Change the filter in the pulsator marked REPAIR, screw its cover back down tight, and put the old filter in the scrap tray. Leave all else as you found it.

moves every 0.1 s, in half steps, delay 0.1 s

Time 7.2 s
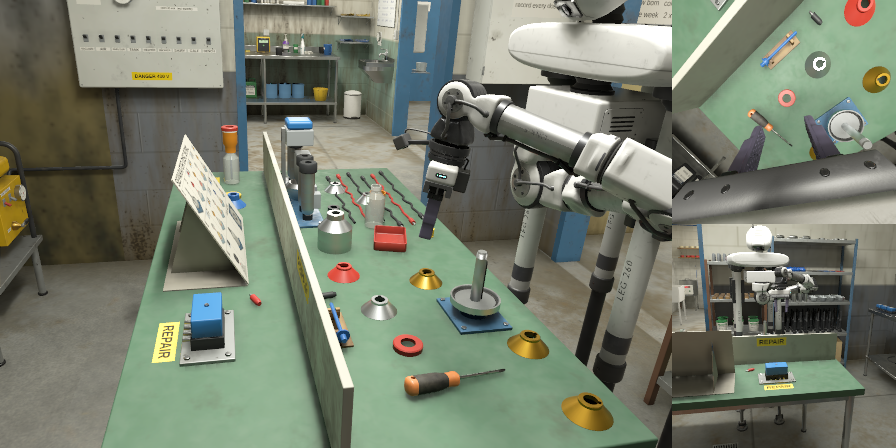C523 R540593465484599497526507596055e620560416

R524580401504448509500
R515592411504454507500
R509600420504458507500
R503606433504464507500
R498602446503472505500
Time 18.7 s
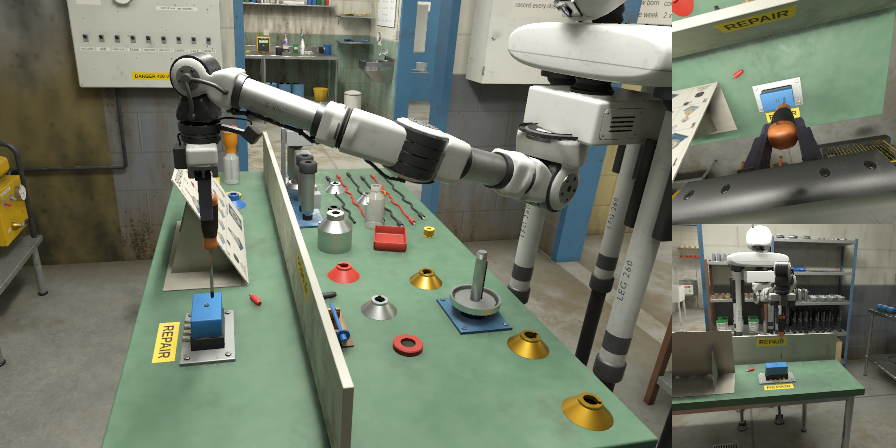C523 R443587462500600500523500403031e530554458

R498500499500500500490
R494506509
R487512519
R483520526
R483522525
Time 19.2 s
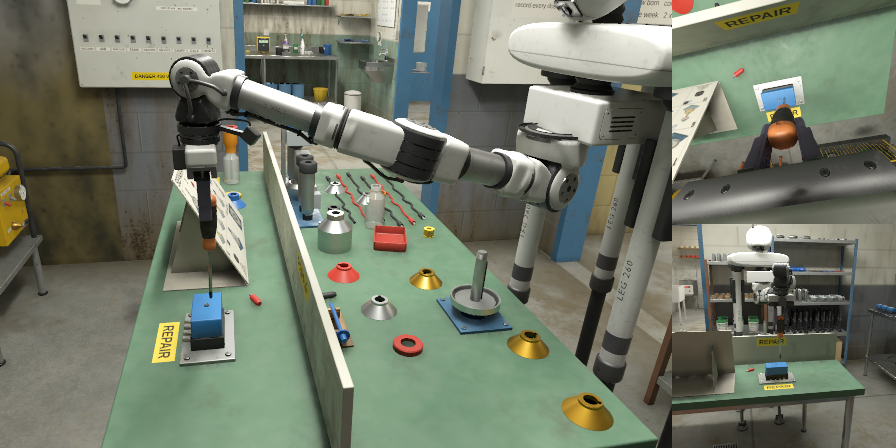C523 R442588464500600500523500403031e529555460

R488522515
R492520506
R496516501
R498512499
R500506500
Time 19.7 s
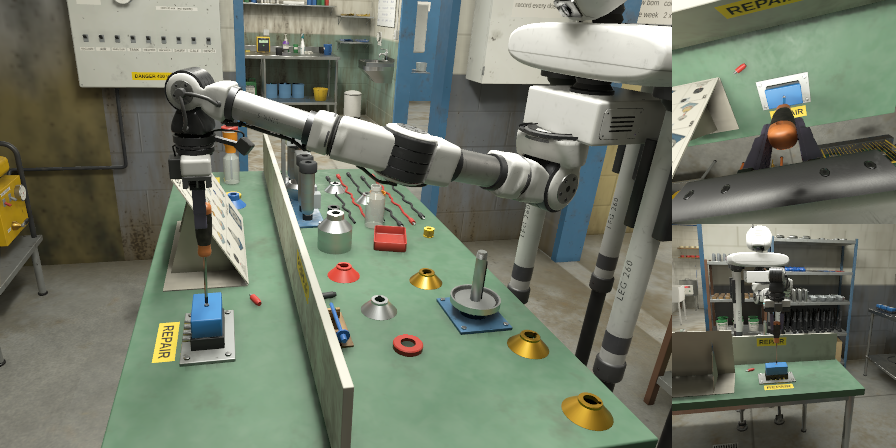C523 R439593467500600500523500403031e527558463

hold
hold
R499504498500456500500
R499504498500412500500
R499506498500390500500
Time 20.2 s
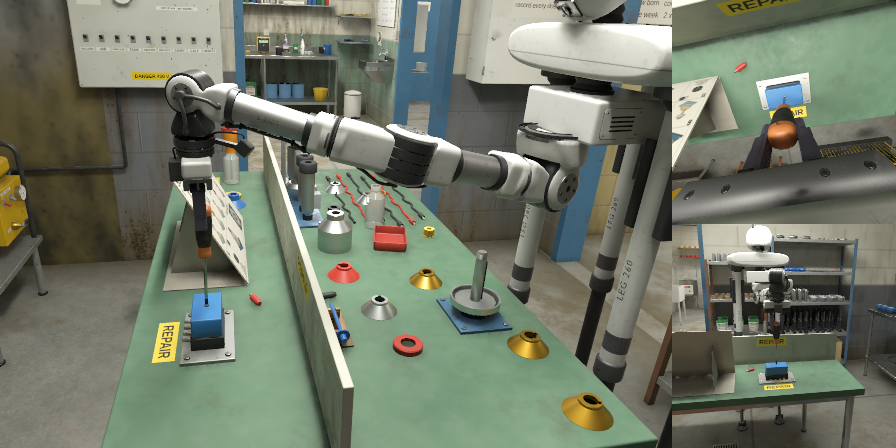C523 R439594467500600500533500406031e527558462

R499506498498388499500
R499506498498388499500
R499506498498388499500
R499506496498386499500
R499506496498386499500
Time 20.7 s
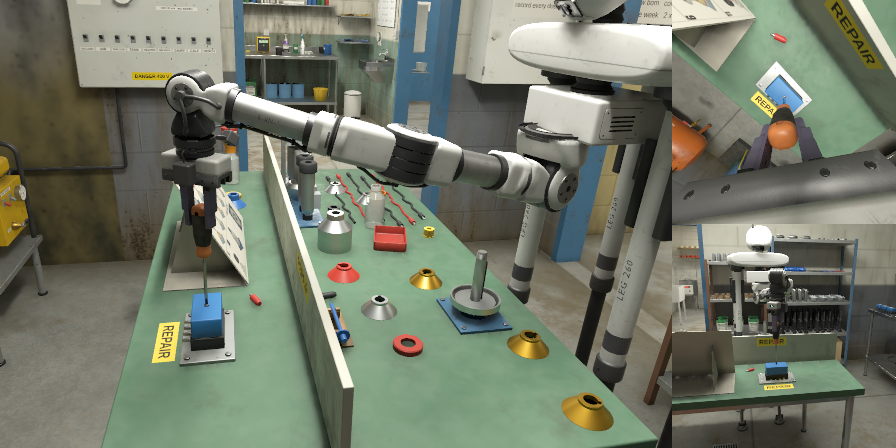C523 R439594467500600501597501475031e527558462

R501506496498386499500
R501506496498388499500
R501506496499388498500
R501506496499386498500
R503506497499386498500
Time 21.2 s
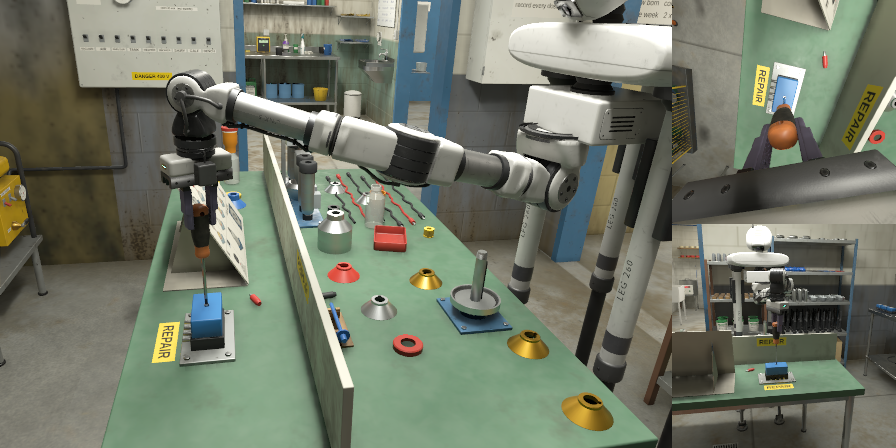C523 R439594467499600501574500567031e527557462

R503506497499394498500
R502506499499432498500
R502506499499472498500
hold
hold
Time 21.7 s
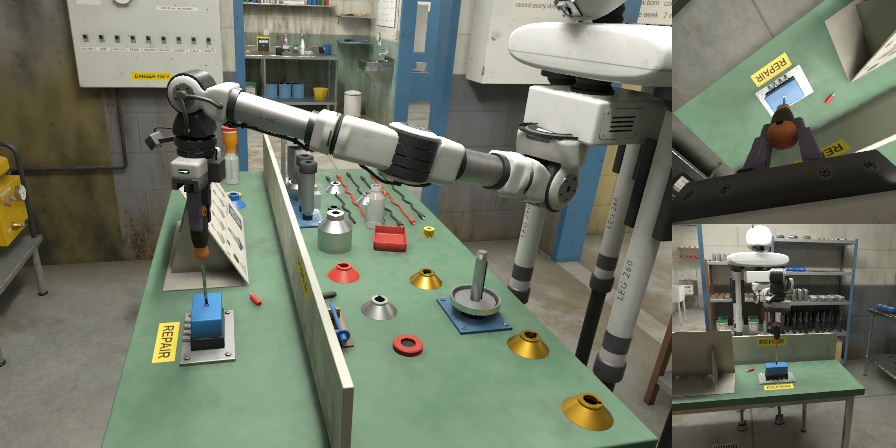C523 R439594467499600501513500599031e528557461

R498506499499456498500
R496506501499412498500
R498506501499390498500
R498506499499388498500
R500506500500388500500
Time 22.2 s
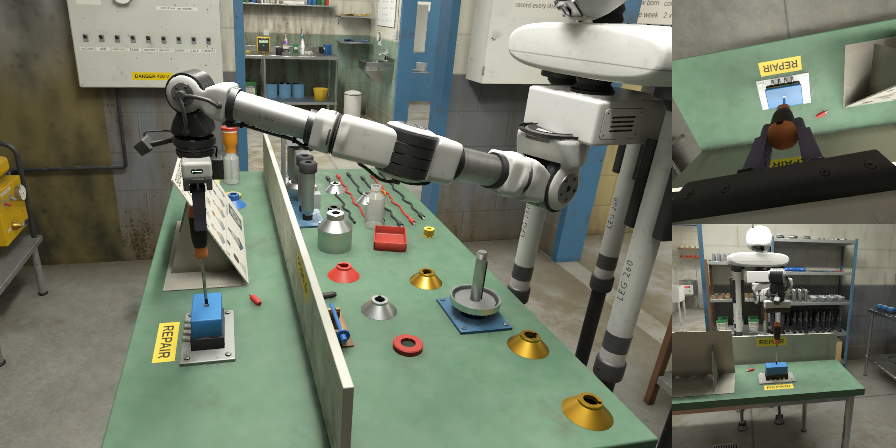C523 R439594467500600500464500593031e527556462

R500506500500388500500
R500506500500388500500
R500506500500388500500
R500506500500388500500
R498506499500388500500
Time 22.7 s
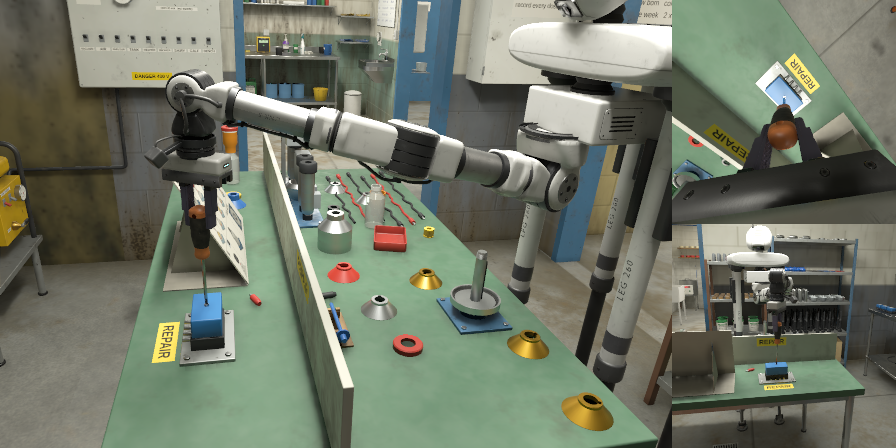C523 R439594467500600500402500522031e527556462

R498506499500386500500
R498506501500386500500e498504499
R498506499500388500500
R498504499500396500500
R498498499500432500500
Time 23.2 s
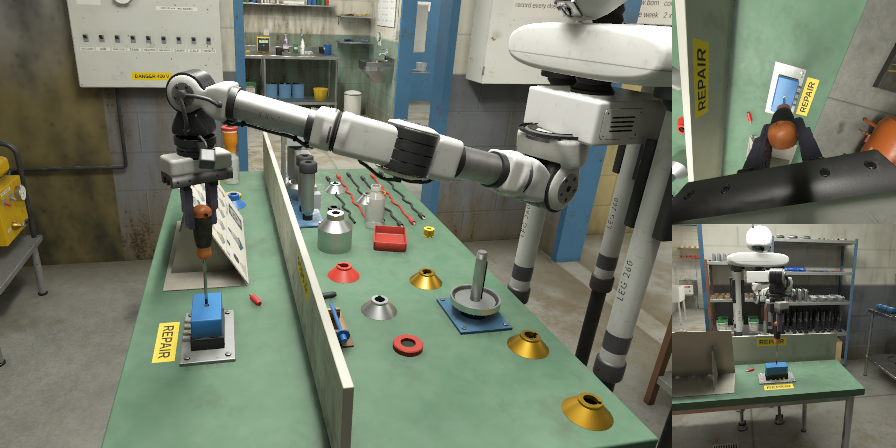C523 R439594467500600500429500430031e527555462

R498490499500480500500
R498488499500542500500
R500492500499592502500
R501498498500618500500
R501500498500622500500
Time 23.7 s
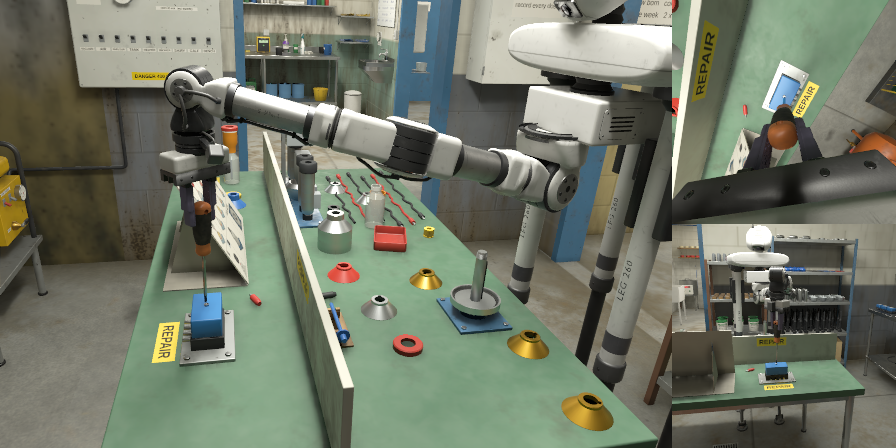C523 R439592467500600500427500432031e527555463

R500500500500622500500
R500500500499624502500
R500500500500624500500
R498500499500622500500
R498500499500622500500
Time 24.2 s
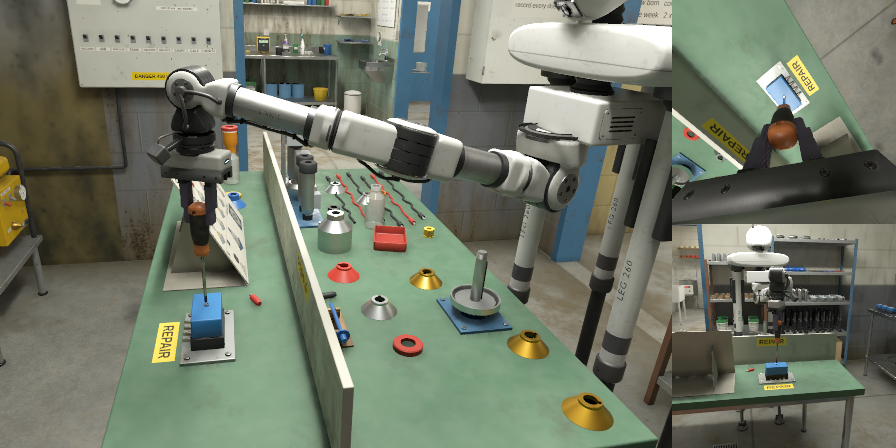C523 R439592467500600500406500534031e527555463

R498498499500624500500
R500498500500624500500
R499498502500624500500
R500500500502624501500
R500500500502624501500
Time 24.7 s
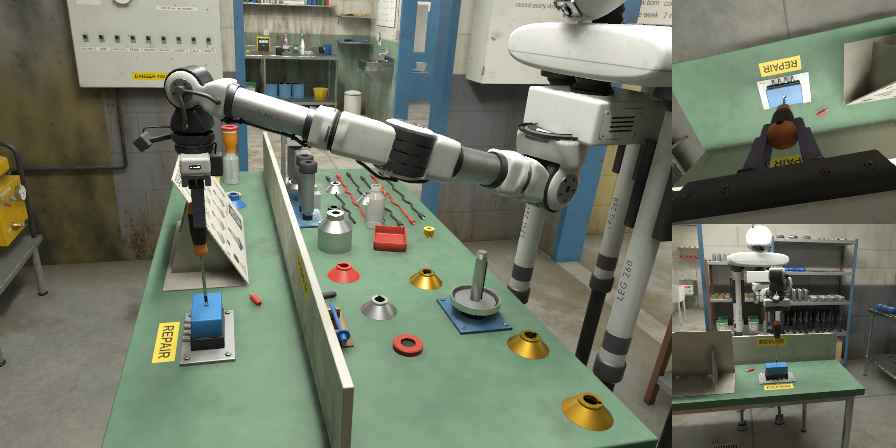C523 R439592467500600500476500597031e527556464

R500500500500622500500
R499500502500622500500
R499500502500624500500
R500500500500624500500
R500500500500624500500
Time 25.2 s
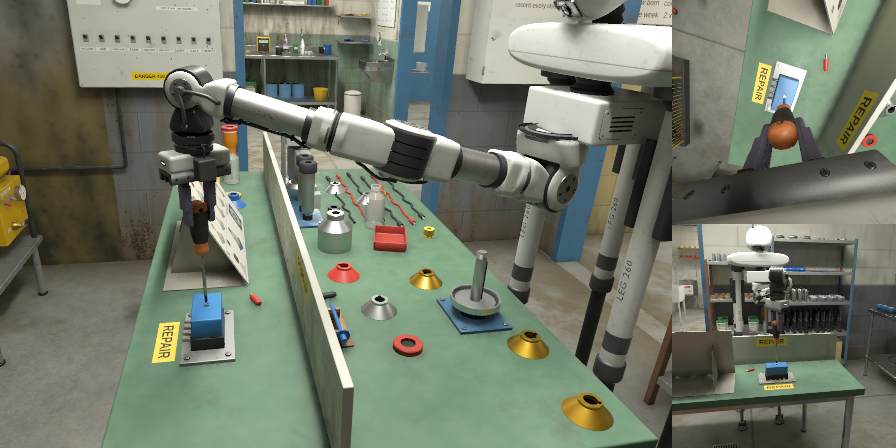C523 R439592467500600500575500566031e526556464

R499498502500622500500
R501498502500622500500
R502500501500616500500
R502510499500576500500
R500516500
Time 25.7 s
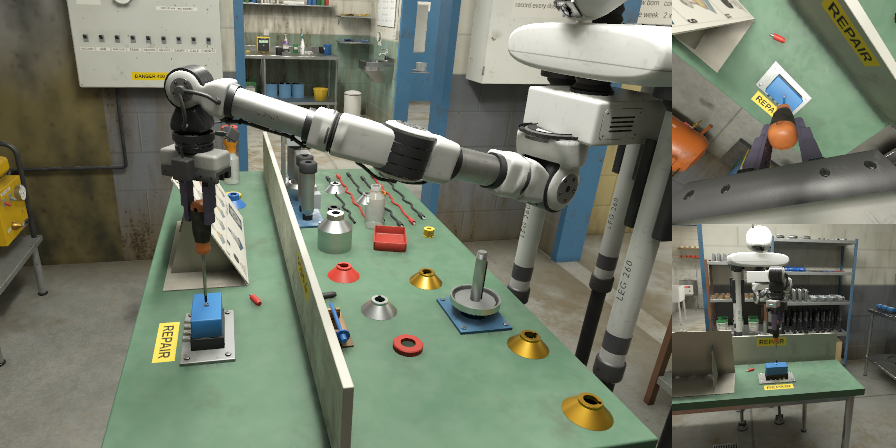C523 R439592467500600500589500454031e526556464

R500512500
R500506500500500500500
hold
hold
R498506499500450500500
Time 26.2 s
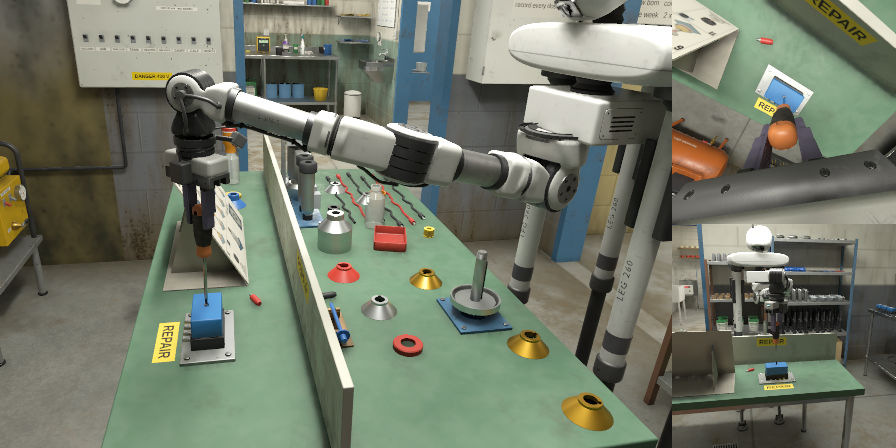C523 R439594467500600500582500443031e527557462

R498504499500402500500
R498504499500378500500
R498504499500374500500
R498504499500374500500
R499504498500374500500
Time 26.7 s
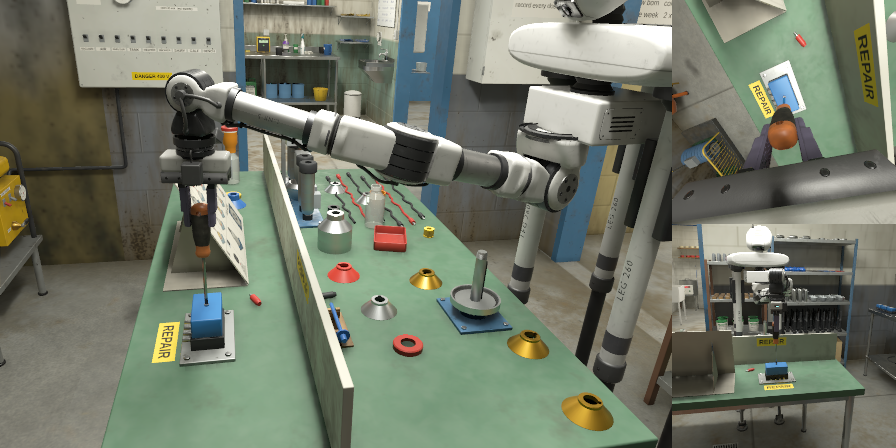C523 R439594467500600500599500515031e527557463

R499504498500374500500
R499504498500374500500
R498504499500374500500
R498506499500374500500
R500506500500374500500
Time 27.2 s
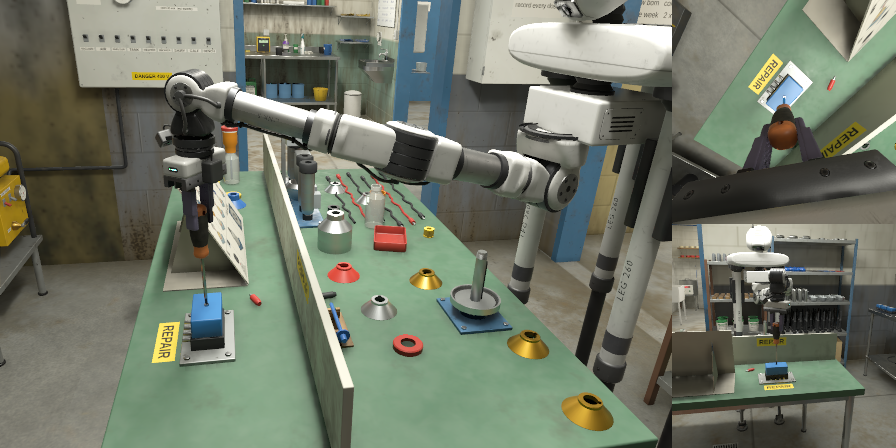C523 R439594467500600500532500595031e527556463

R500506500500374500500
R500506500500374500500
R498506499500374500500
R498506499500374500500e499506498
R498506499500374500500
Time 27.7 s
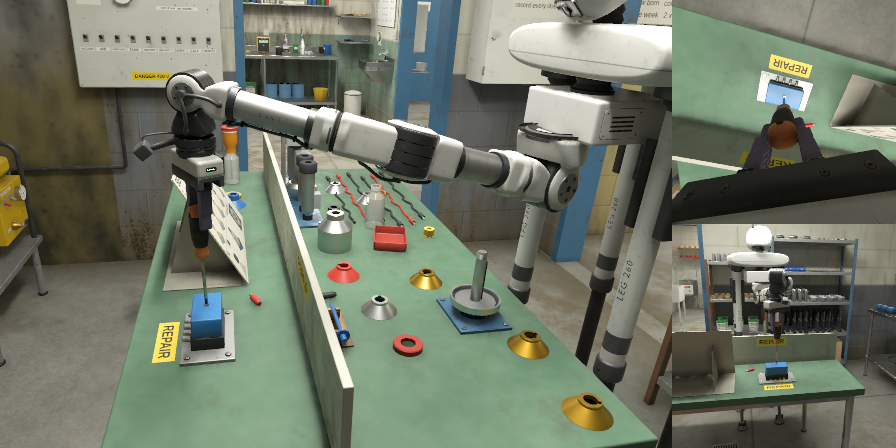C523 R439594467500600500430500571031e527556462

R500506500500374500500
R500506500500374500500
R500506500500374500500
R498506499501374498500
R498506499501374498500
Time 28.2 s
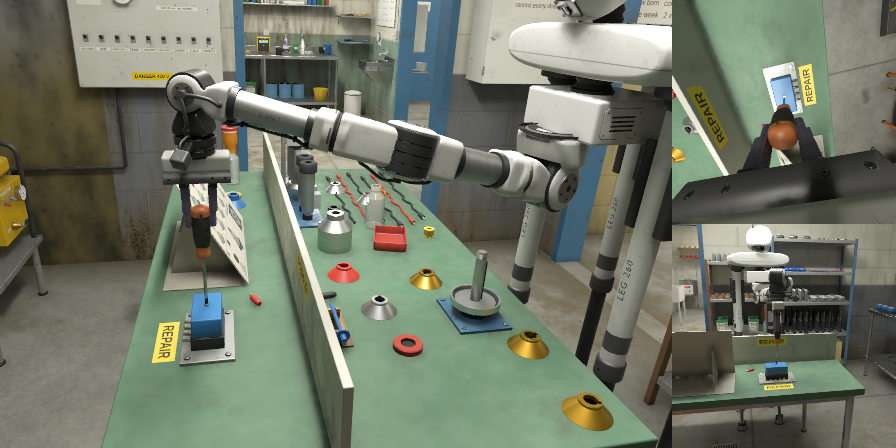C523 R439594467500600500405500470031e527556462

R498504499500382500500
R500496500500424500500
R500490500500476500500
R500488500500540500500
R500492500500592500500
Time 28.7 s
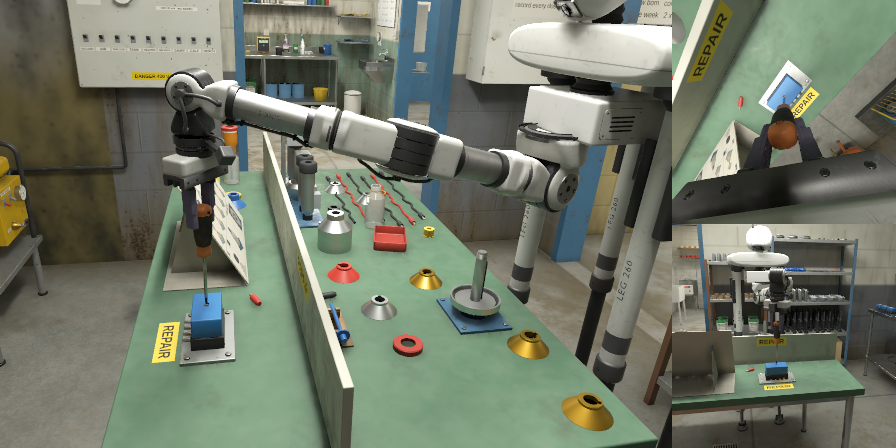C523 R439593467500600500451500413031e527555463

R500498500500618500500
R500500500500622500500
R500500500499624502500
R498500499499624502500
R499500498500624500500
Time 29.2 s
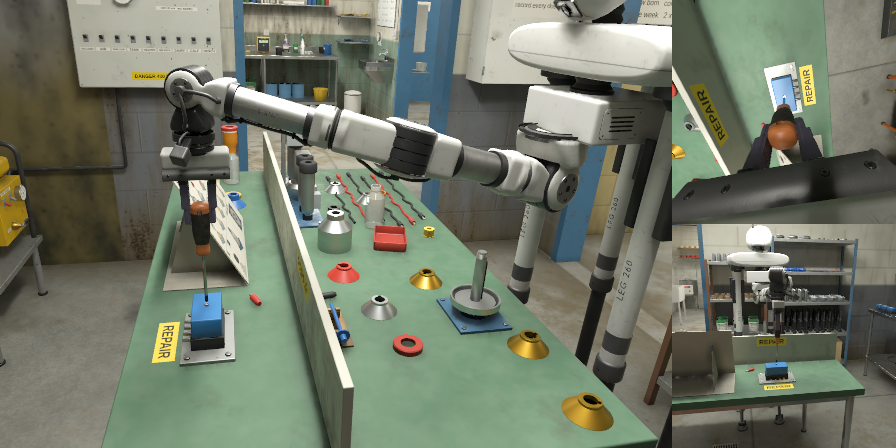C523 R439592467500600500401500490031e527555463

R498500499500622500500
R500498500500622500500
R500498500500624500500
R500498500500624500500
R498500501500624500500
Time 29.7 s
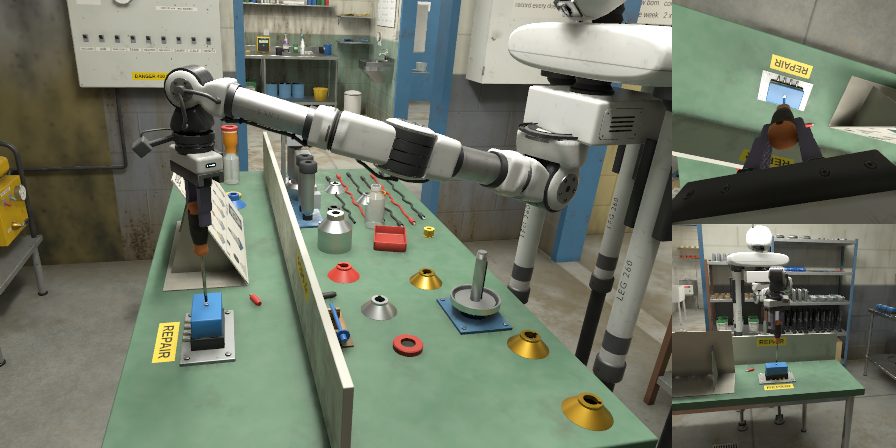C523 R439592467500600500445500584031e527555464

R498500499502624501500
R500500500502622501500
R500500500500622500500
R499500502499624502500
R499500502500624500500
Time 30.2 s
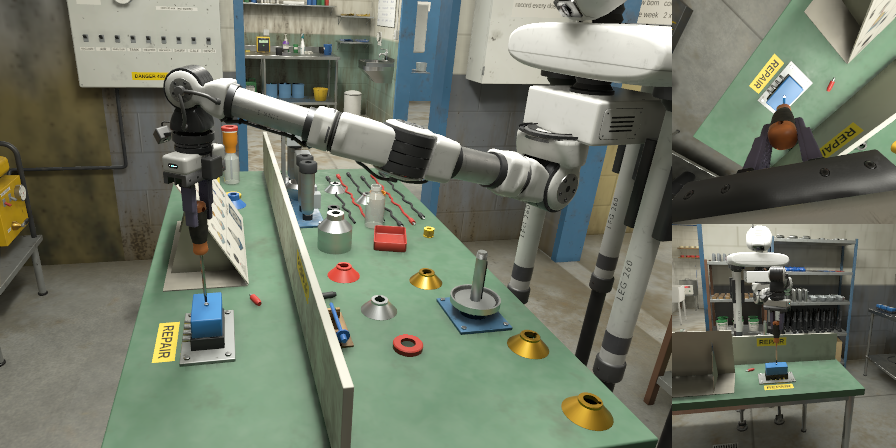C523 R439592467500600500549500587031e526556464

R500500500500624500500
R499498502500624500500
R501500502500624500500
R502500501500622500500
R502502501500614500500
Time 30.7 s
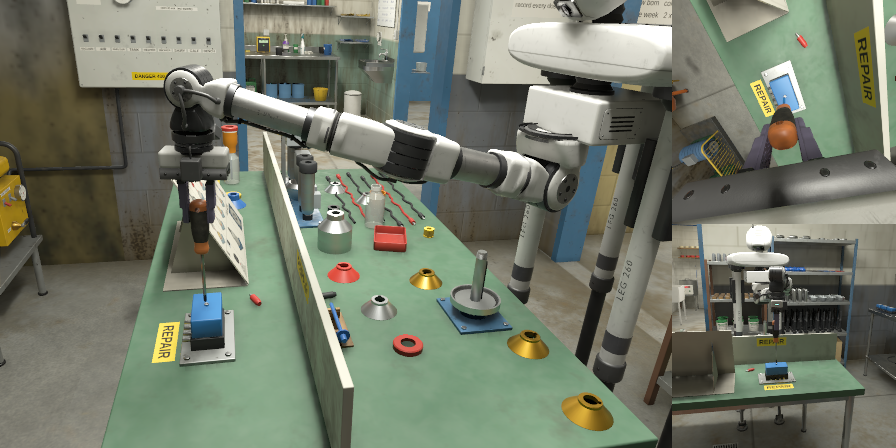C523 R439592467500600500600500495031e526556464

R500508500500574500500
R500514500500530500500
R500512500
hold
R500504500500500500500
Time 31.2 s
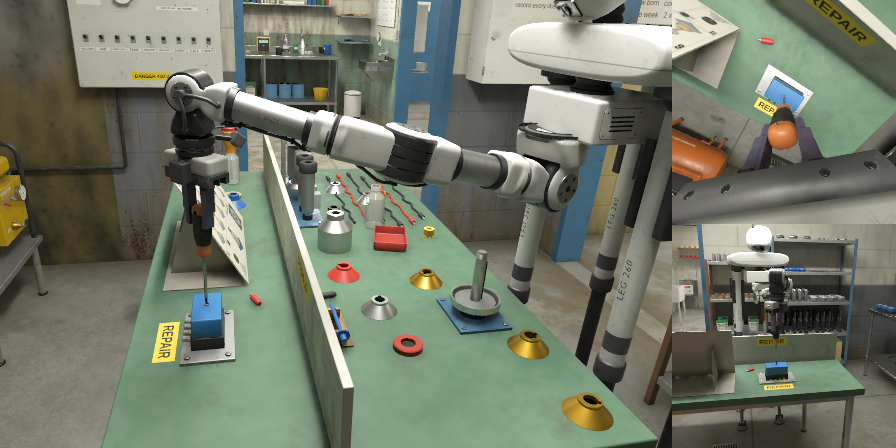C523 R439594467500600500582500443031e527557463

hold
R498504499500492500500
R498504499500450500500
R498506499500406500500
R498506499500382500500
R499506498500376500500
